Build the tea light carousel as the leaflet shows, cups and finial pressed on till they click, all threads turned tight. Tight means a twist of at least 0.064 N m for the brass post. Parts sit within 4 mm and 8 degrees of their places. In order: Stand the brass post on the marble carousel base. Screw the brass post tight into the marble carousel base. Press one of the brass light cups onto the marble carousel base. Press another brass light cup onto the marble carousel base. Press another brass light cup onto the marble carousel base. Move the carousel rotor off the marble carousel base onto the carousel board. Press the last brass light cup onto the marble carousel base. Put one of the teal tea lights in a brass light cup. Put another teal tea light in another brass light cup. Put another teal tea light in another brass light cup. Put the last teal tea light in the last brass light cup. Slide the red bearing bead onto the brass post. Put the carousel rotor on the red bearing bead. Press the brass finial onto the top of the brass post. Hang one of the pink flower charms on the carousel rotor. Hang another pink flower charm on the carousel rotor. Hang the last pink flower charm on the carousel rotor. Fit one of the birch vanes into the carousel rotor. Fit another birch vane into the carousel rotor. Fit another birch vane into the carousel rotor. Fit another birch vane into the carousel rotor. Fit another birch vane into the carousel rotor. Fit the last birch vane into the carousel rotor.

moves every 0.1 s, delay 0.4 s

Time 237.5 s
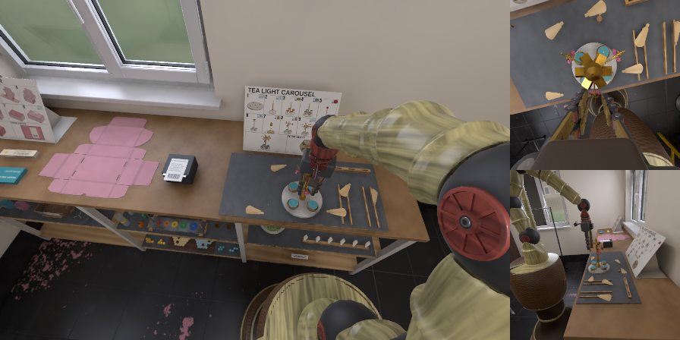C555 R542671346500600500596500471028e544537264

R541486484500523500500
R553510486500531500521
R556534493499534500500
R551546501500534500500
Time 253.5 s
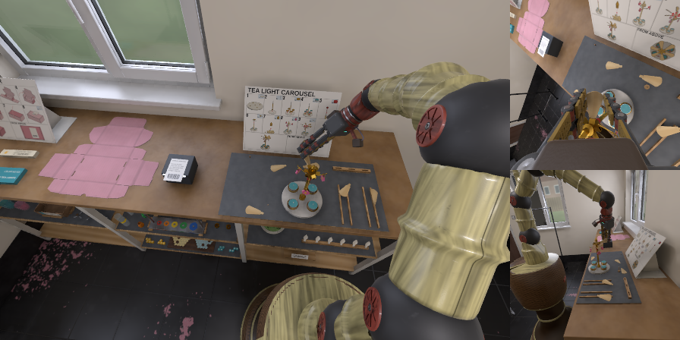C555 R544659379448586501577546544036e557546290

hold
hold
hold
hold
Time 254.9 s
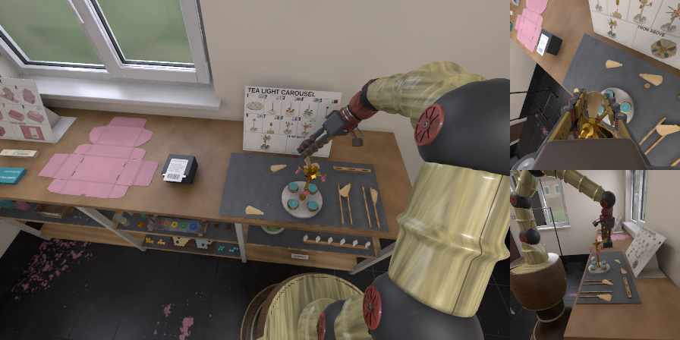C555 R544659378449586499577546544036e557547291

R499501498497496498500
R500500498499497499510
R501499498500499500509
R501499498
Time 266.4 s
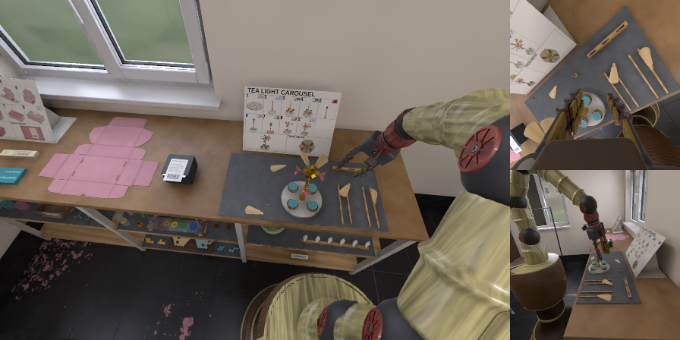C555 R585674368483597517573524436049e561544279

R503527498496504495500
R500516498498503496500
R499506499
R499501499
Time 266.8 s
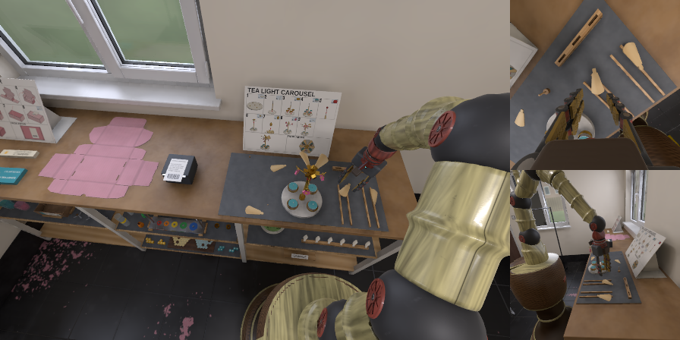C555 R591697367494600504565507425049e566554295

hold
hold
R498504499
R496509499500501500500
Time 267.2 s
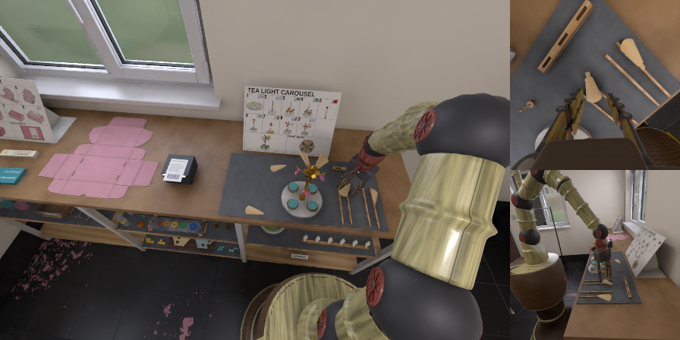C555 R592706366500600500562500421049e567558301

R496511498
R498509499
R499507499
R499505499500500500460
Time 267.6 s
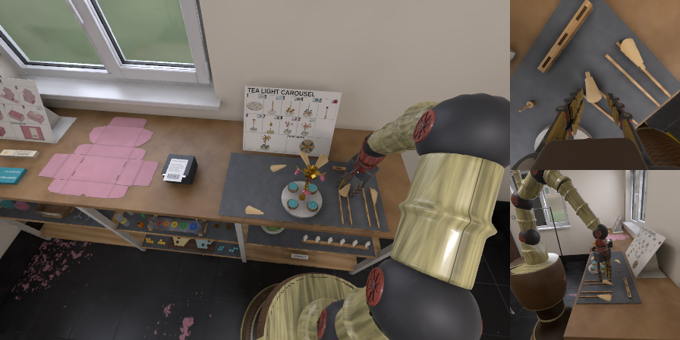C555 R592706367500600500562500421049e567558301

R499501500500500500460
R499502499500500500460
hold
R499502499501500500490
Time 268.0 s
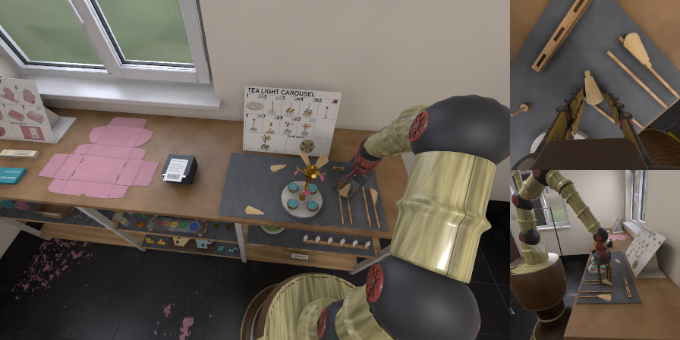C555 R591711366500600500561500421049e567561303

R499502499501500500460
R499502499500500500490
R499502499500500501490
R499502499500500501490
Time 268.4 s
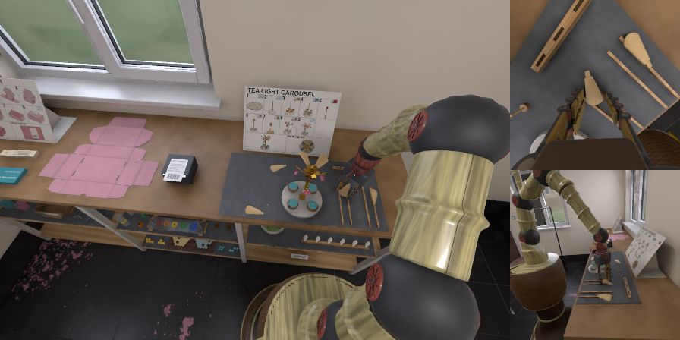C555 R591711367500600500561499421043e567561304

R500502498500500500490
R500502499500500500490
R500502498501500500490
R500500498
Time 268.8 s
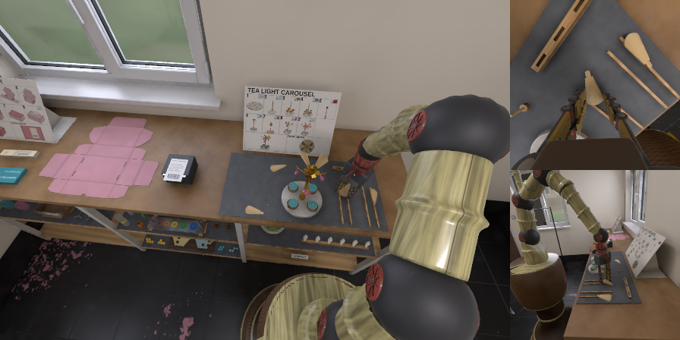C555 R591711367500600500561500421037e567561304

R499492498500500500500
R498480497
R492462492500495497500
R483450484500489494500
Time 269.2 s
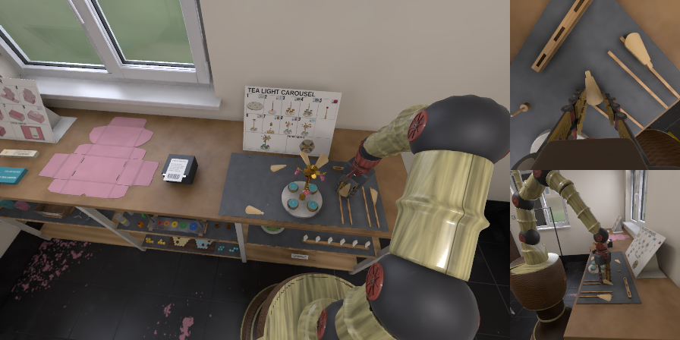C555 R591711367500600500561500421036e567561304

R471447473499481489500
R462451465496475486500
R458455462494472484500
R458455462493472484500
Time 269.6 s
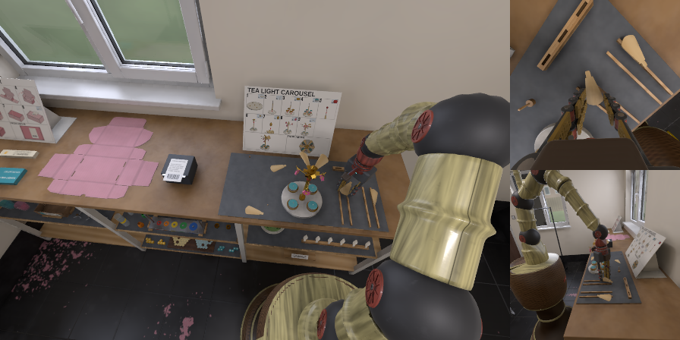C555 R590704365501600500563499422036e564556298

R459455462491473485500
R459455461490473485500
R460456462488474485500
R463459466488476486500
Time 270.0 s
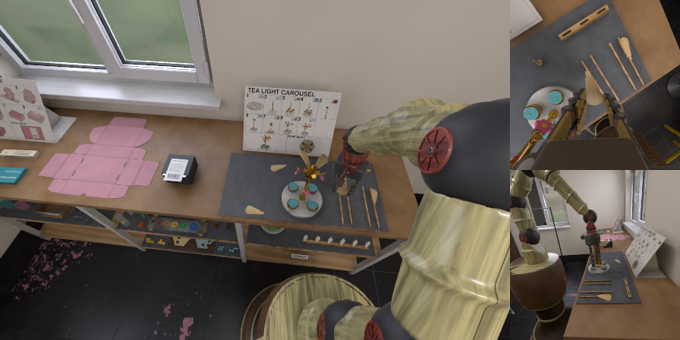C555 R577685354519598501582484445036e551544279

R468468479489481489500
R475480494490486492500
R485492506493492495500
R494500511
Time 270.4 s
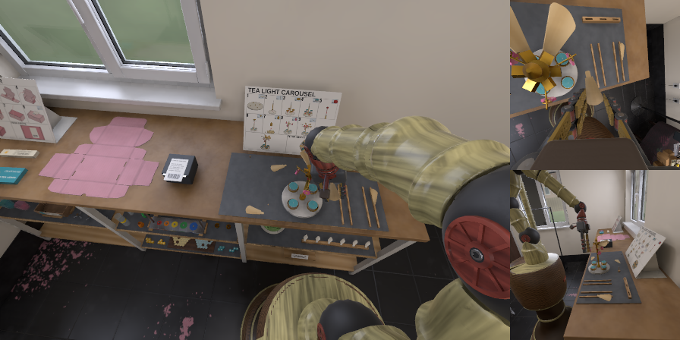C555 R561667339540592501590461482036e544538257

R499502506499499500500
R501500501
hold
hold
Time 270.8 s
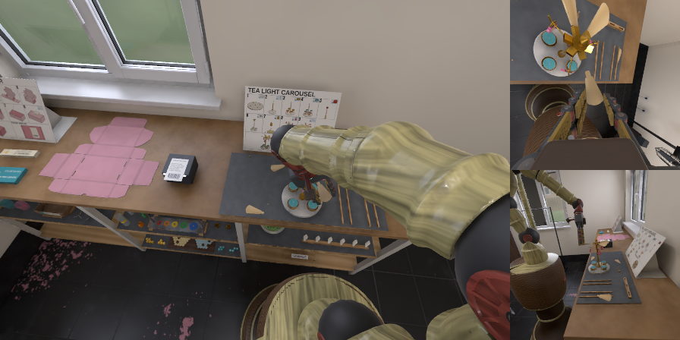C555 R550658335552586500586449506036e542536256

hold
hold
hold
hold
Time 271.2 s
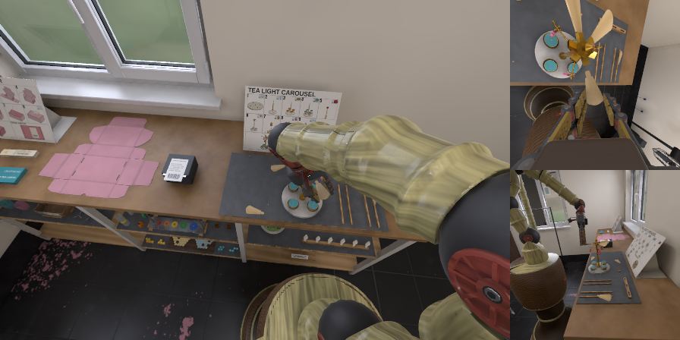C555 R550659337552586500585449508036e541537257

R501498500
R501497502500499500500
R501498504
R501499504
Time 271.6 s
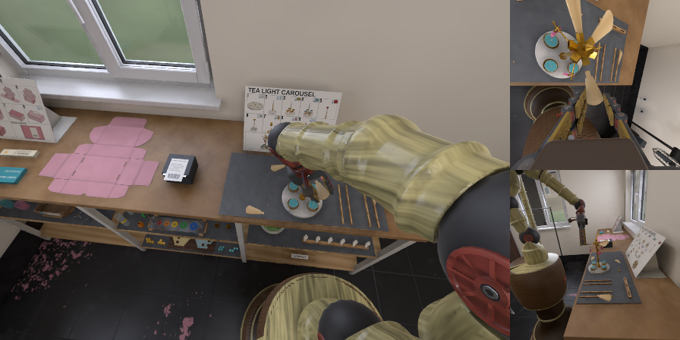C555 R550659337552586500585449508036e541537257

R501499503
R500499503
R500499503
R500499503
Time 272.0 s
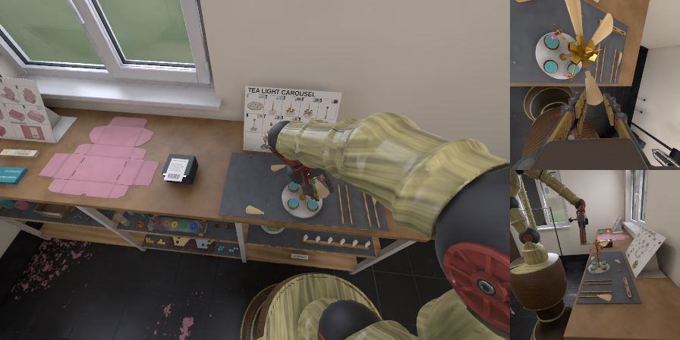C555 R550658338552586500585449508036e541537258

R500499502
hold
hold
R501499499
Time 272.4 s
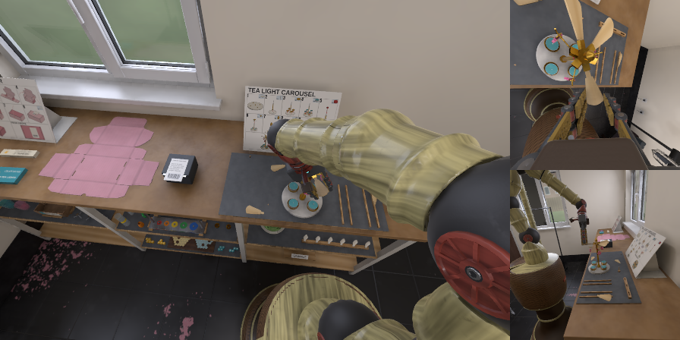C555 R550659340552586500585448508036e540537260

R501499501
R500499504
R500499505
R500500504
R500499502
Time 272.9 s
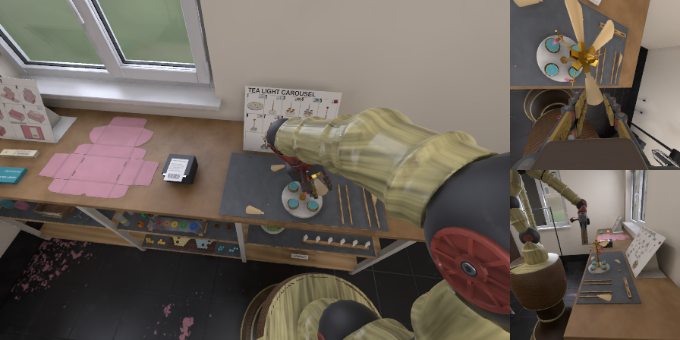C555 R549659340552586500585448508036e540537260

R500499501
hold
R501499500
hold
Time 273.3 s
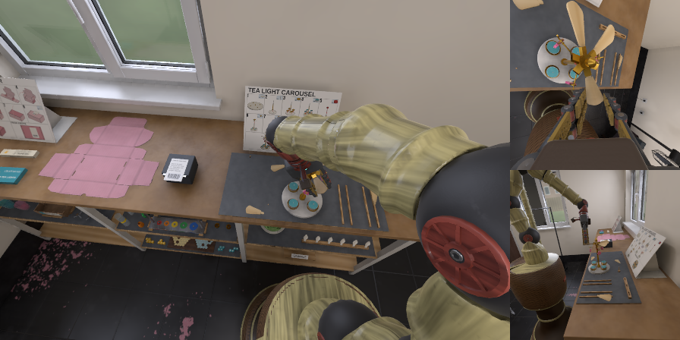C555 R549659342552586500585448508036e540537262

hold
hold
R502500499503497502500
R503501499505494503500
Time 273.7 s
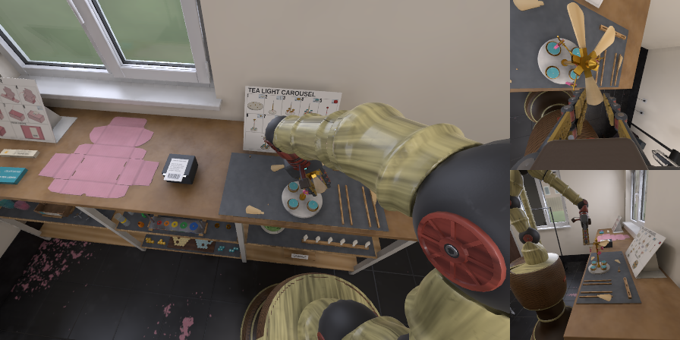C555 R549659343552586500585448508036e539537263

R504501498506494503500
R503501499505495502500
R502501499504496502500
R501500499502498501510
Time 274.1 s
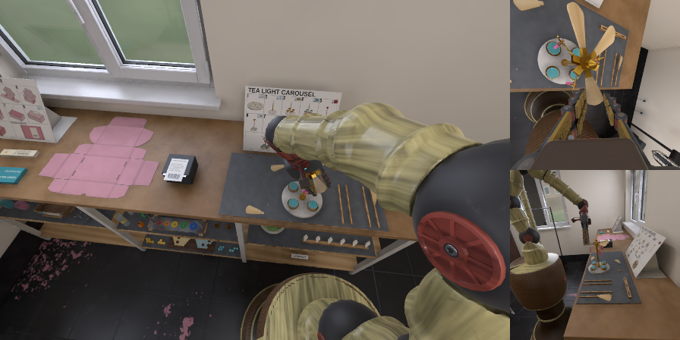C555 R549659343551586501585449509036e540537262

R500499499501499501509
hold
hold
hold
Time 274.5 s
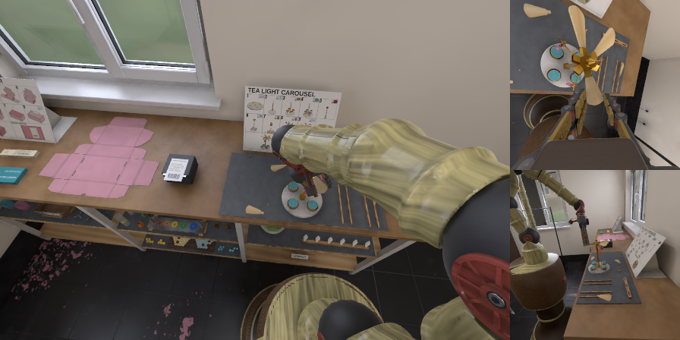C555 R550660343548587511586451511036e542537256

hold
R501497498
R498491497
R493482495501501500500
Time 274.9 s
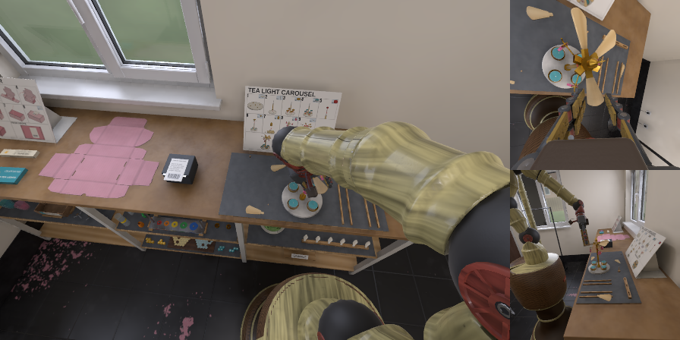C555 R550660343548587512586451512045e542537255

R481473494503507503500
R467473495507516506504
R455493500512530511500
R448520505516541515500
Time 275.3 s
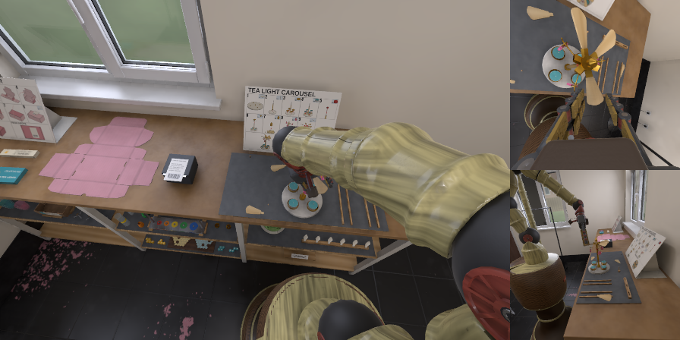C555 R549659342548587512586451512045e542537254

R449542507516548517500
R452549507515549518500
R455552505513550517500
R455551504512550517500
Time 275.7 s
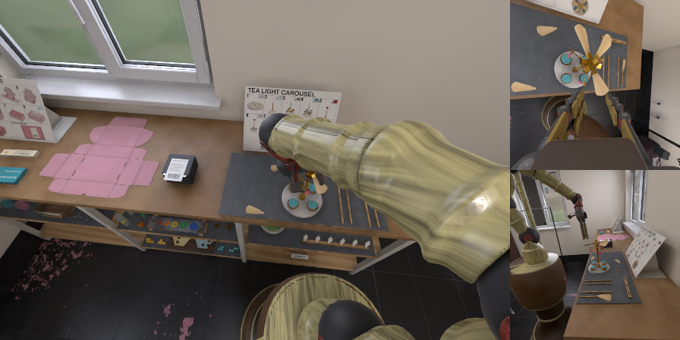C555 R537651342543589511590458489046e542536252

R456552504510550516500
R456552505508550515500
R457551505505549514500
R460548505504547514500
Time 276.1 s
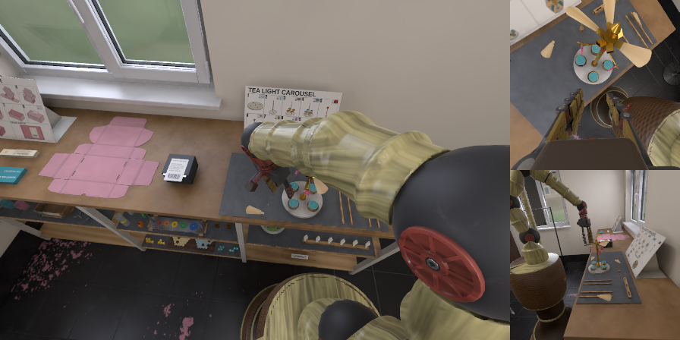C555 R518670344529596506567484427049e536540265

R470542503502540512500
R481536501501533510500
R492526500501523507500
R498516500501514505500
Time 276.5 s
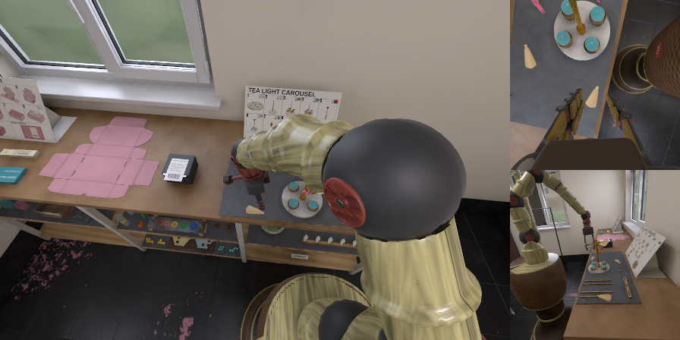C555 R500691346514599502506501400049e527548279

R500507499501507503500
hold
hold
R501498499500500500500
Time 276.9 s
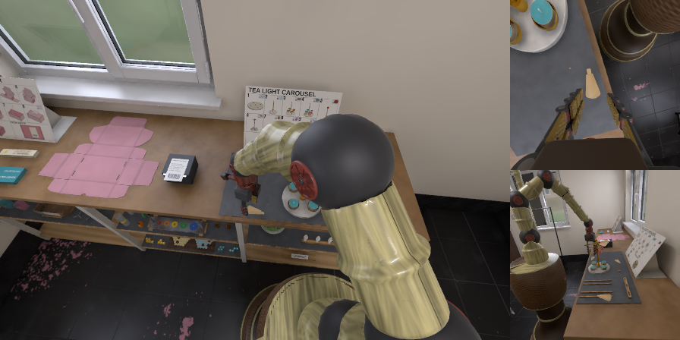C555 R491706347502600500460501408049e522555288

hold
hold
R503503501
R505508502
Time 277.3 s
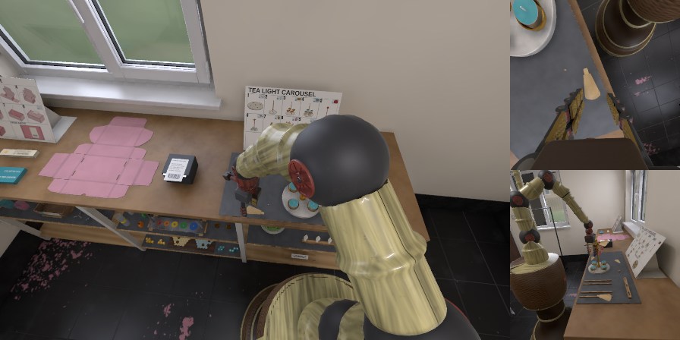C555 R491708347500600500455500411049e522556289

R505511502
R503510501
R501507499
R501505498500500500460
R501501499500500500460
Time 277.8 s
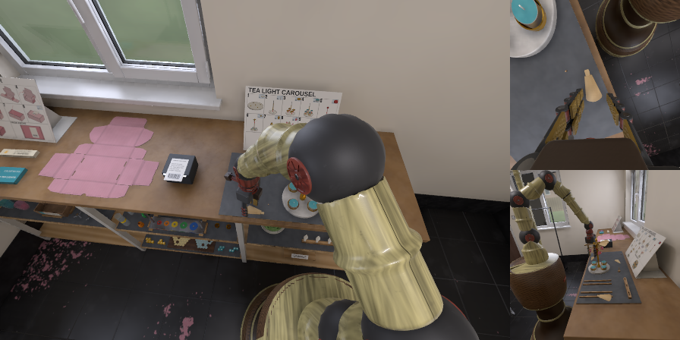C555 R492710348500600500455500411049e521557291

R501501499500500500490
R501501499500500500490
R501501499500500500490
hold
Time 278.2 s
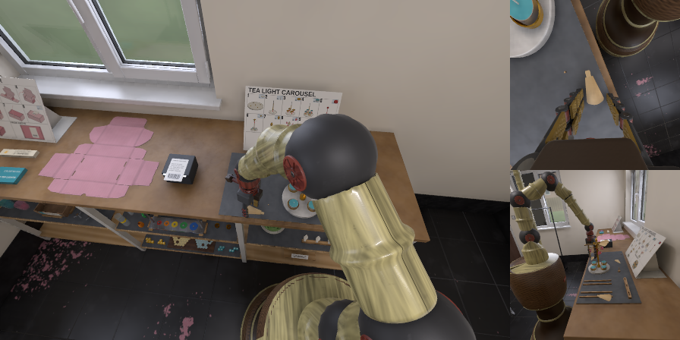C555 R492713348500600500455500411049e521559293

R501501499501500501460
R501501498501500501490
R501501498500500500490
R501501499500500500490
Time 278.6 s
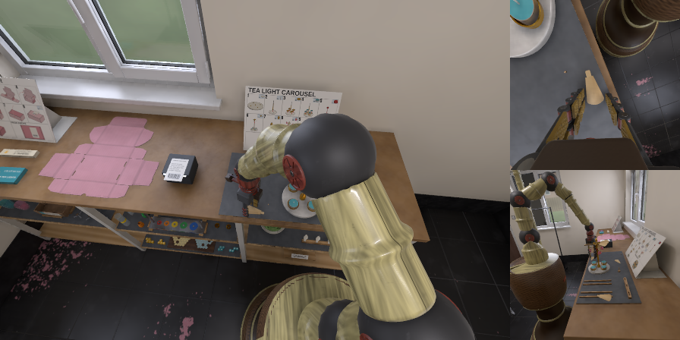C555 R492713348500600500455500411041e520559293

hold
R501501499500500500490
R501501499500500500490
R501501499500500500490
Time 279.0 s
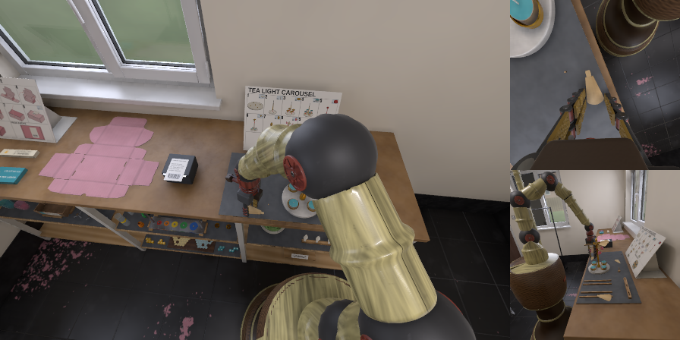C555 R492713348500600500455500411038e521559293

R501500499
R501493499
R502484498
R505467498499496500500
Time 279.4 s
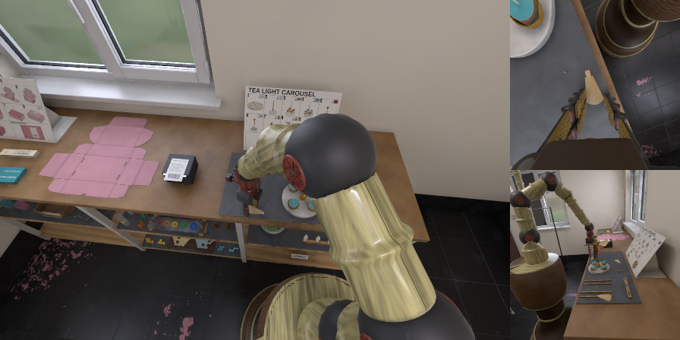C555 R492713348500600500455500411036e520559293

R510454496496491498500
R520446495491481496500
R529446493486473495500
R535446492482467495500
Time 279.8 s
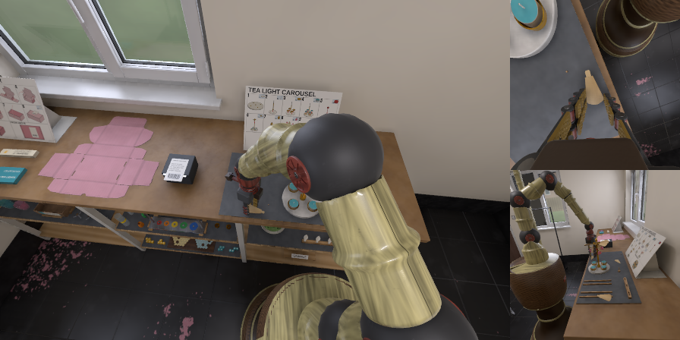C555 R493709347500600500455500411036e522558291

R537445492480466496500
R537445492479465498500
R537446491478466499500
R536449492479469501500
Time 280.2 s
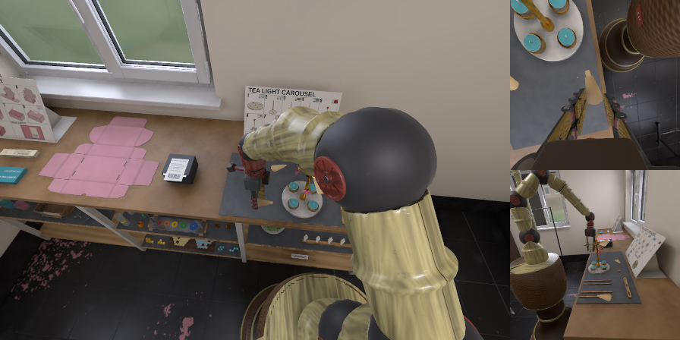C555 R501689346506599488481489402036e527550285

R534454494480472502500
R531469501484479502500
R528484507489487501500
R521496509494494500500
